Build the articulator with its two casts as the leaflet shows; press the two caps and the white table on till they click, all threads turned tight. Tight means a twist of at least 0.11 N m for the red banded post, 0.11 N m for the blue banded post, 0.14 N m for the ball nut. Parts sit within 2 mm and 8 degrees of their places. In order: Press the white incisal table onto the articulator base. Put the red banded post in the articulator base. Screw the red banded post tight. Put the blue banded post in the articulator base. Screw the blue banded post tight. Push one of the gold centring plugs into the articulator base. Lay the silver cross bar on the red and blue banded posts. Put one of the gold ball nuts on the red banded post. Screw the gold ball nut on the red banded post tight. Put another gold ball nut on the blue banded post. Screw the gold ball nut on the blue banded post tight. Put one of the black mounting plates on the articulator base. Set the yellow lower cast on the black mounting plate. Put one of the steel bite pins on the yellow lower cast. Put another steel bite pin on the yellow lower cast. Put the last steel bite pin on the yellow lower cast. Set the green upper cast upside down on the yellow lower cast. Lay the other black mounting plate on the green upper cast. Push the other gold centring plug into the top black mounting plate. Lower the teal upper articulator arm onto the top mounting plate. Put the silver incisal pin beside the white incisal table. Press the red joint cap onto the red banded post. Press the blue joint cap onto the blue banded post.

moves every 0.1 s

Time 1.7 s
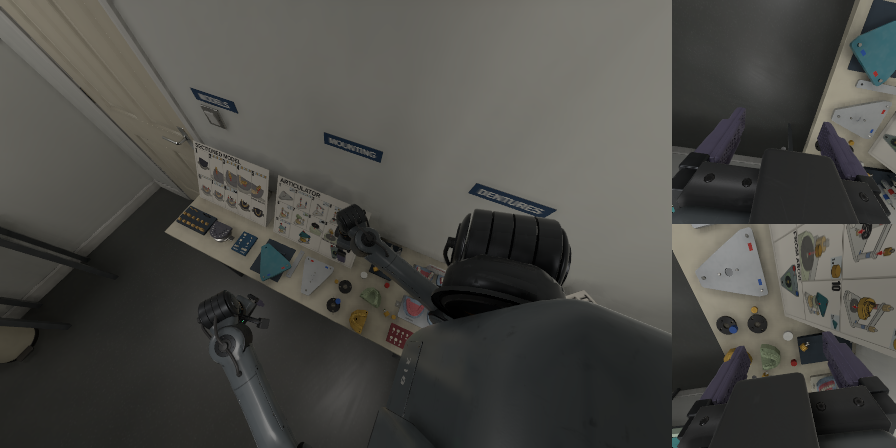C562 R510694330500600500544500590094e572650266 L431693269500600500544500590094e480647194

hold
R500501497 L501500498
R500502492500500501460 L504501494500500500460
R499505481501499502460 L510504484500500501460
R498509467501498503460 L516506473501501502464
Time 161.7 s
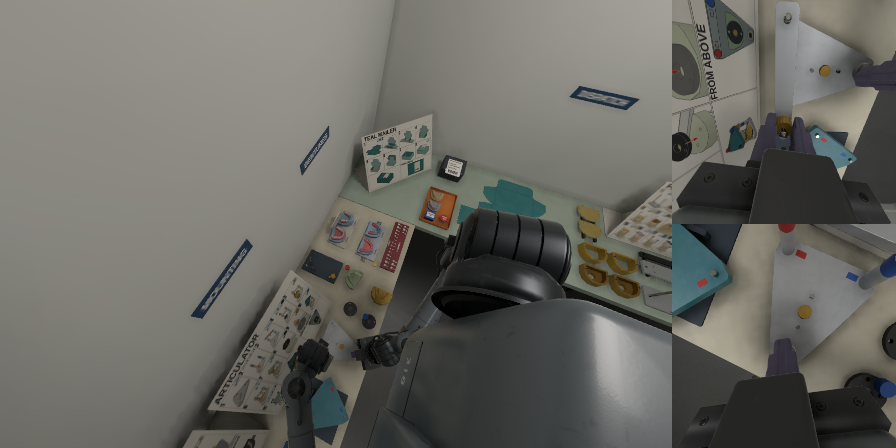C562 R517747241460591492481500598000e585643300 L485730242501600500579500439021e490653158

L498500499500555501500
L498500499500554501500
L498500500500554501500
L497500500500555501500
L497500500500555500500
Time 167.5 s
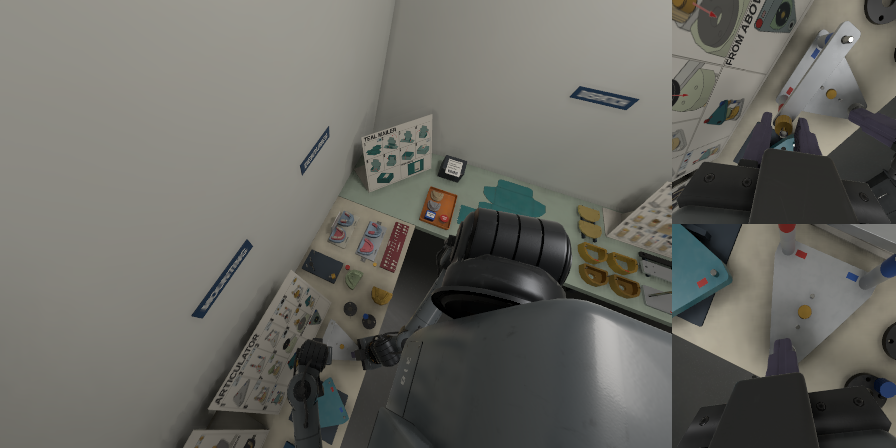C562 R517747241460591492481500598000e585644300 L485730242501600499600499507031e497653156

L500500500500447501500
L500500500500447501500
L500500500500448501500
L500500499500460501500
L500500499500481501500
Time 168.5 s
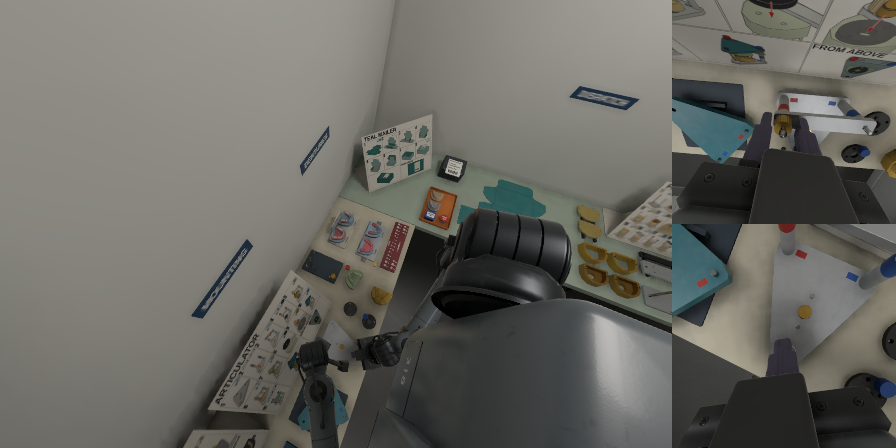C562 R517747241460591492481500598000e585644300 L485730242500600500549500587031e503653156

hold
hold
hold
L500500500500512500500
L500500500500535500500
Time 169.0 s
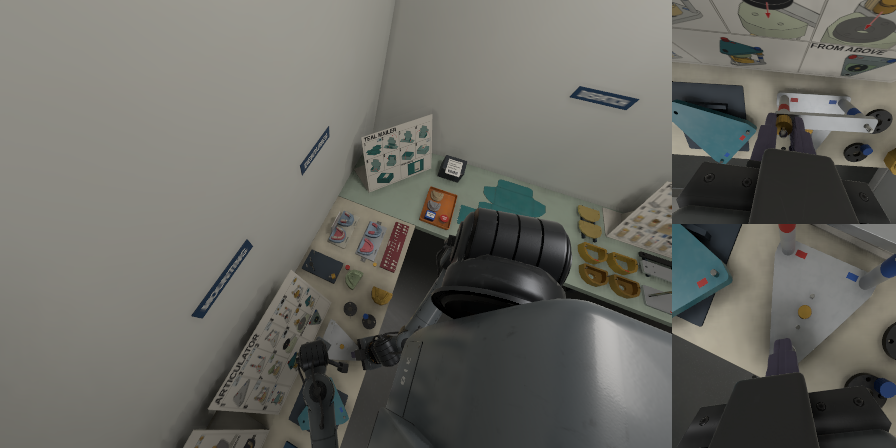C562 R517747241460591492481500598000e585644300 L485730242500600500556500583021e502653156

L500500500500550500500
L500500500500553500500
L500500499500554500500
L500500499500554500500
L500500499500554500500
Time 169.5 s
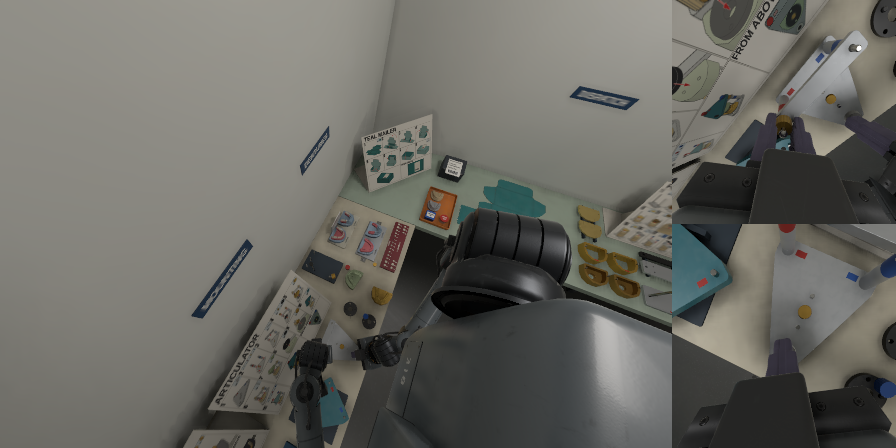C562 R517747241460591492481500598000e585644300 L485730242500600500600500497021e495653156

L500500499500554500500
L499500500500554500500
L499500500499553500500
L499500500500553500500
L499500500500554500500
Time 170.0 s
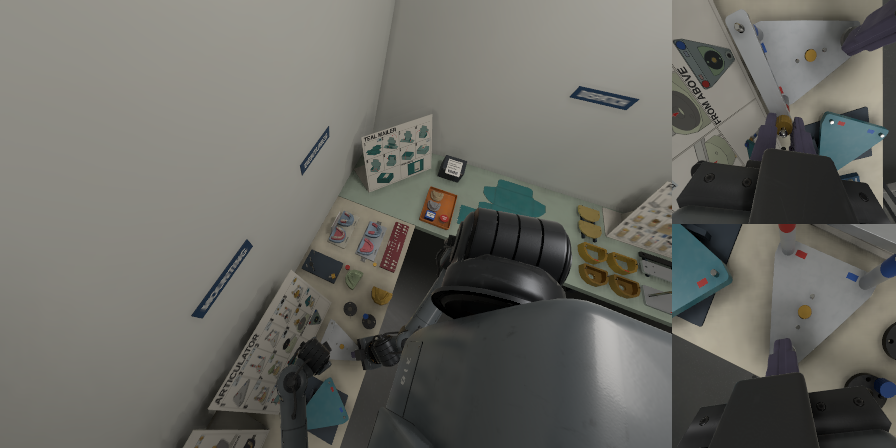C562 R517747241460591492481500598000e585644300 L485730242500600500548500412021e484652160

L499500500500554500500
L499500500500553500500
L499500500500553501500
L499500501500553501500
L499500501500554500500
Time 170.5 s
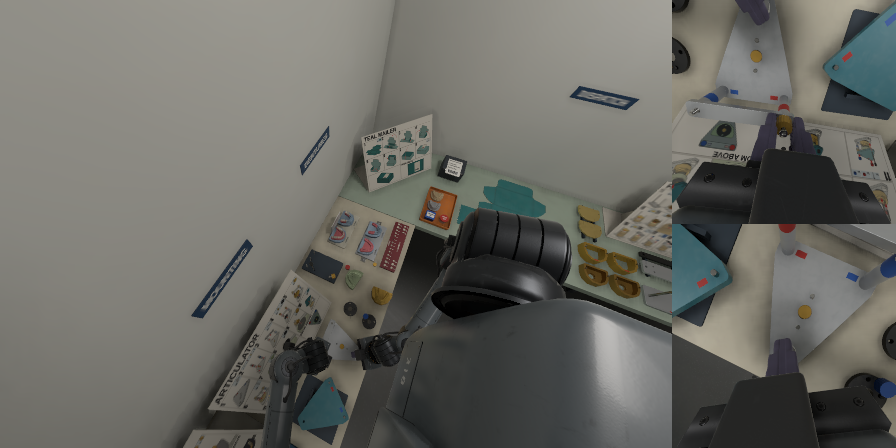C562 R517747241460591492481500598000e585643300 L485730242500600500448500415021e467646168

L499500501500554500500
L499500501500553500500
L499500501500553500500
L499499501500554500500
L500499501500554500500e482485516
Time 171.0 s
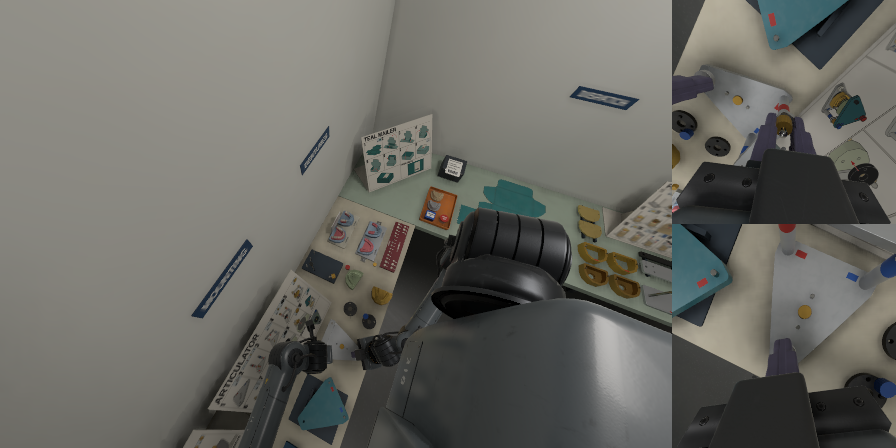C562 R517747241460591492481500598000e585644300 L485730241500600499400500502021e452637177

L500499501501553500500
L500499501500553499500
L500499501500554500500
L500499501500554500500
L500499501500554500500
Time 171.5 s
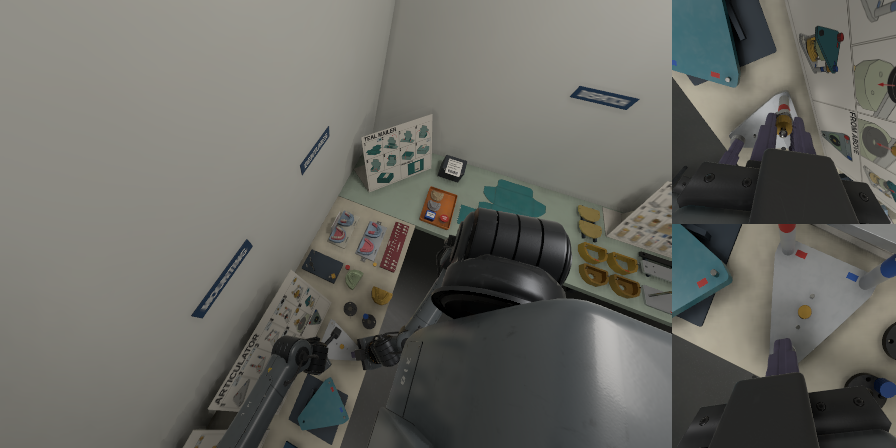C562 R517747241460591492481500598000e585643300 L485730242500600500451500587021e444628187

L500499501500554500500e492482519
L500499501500542500500
L500499500500519500500
hold
hold
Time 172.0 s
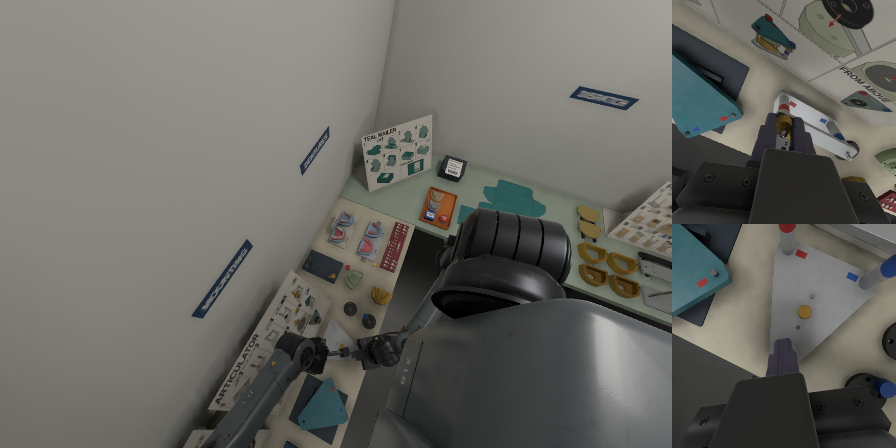C562 R517747241460591492481500598000e585644300 L485730242500600500508500600021e442622194

L500499500500500500510
hold
hold
hold
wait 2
L500501499500496500500
